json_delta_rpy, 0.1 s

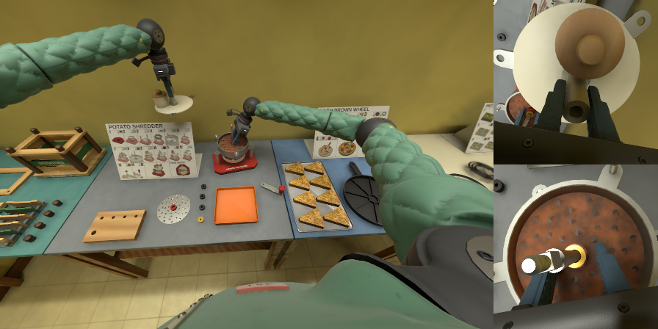R 843 -120 158, 0 48 -87, 100 0 0, 43. L 942 134 401, 0 0 -100, 100 0 0, 24. Base. Head -14 47. Camera 146 -20 738, 65 -16 -74, -24 -97 0

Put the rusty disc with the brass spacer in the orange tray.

{"right": {"position": {"x": -0.1, "y": 0.6, "z": -0.9}}, "left": {"position": {"x": -0.1, "y": 0.3, "z": 0.0}, "grip": 0.00}}
